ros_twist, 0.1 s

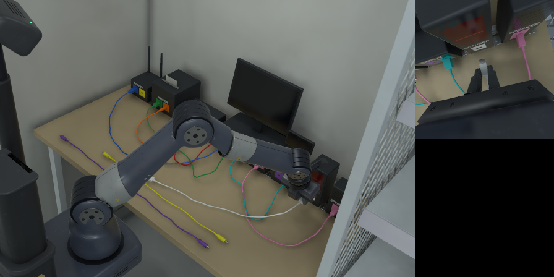R 586 -367 860, 42 0 -91, -2 -100 -1, 16. Base. Camera -528 -834 1969, 62 48 -61, 66 -75 8

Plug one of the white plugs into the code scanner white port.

twist: {linear: {x: 0.053, y: -0.001, z: -0.042}, angular: {x: 0.00, y: 0.00, z: 0.00}}
gripper: {position: 0.000}
cmd_vel: {linear: {x: 0.000, y: 0.000}, angular: {z: 0.00}}
